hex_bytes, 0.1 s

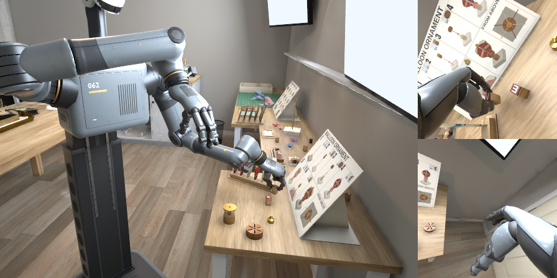R -27 250 718, 0 100 0, 69 0 -72, 96, tips 17 -13 122, 29 106 123, 6 107 125, -18 107 121. L 287 578 1048, 19 94 28, -95 10 30, 4, tips 16 -32 123, 25 -62 124, 6 -44 64, -13 -42 57. Base. Camera 632, 1 34 94, 100 -2 0

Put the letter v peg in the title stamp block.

8008008008008008000008008008008008008008008008008008008007F879F7857E97E67EBFFF8008008008008008008007F37F97FE7F17ED800800800
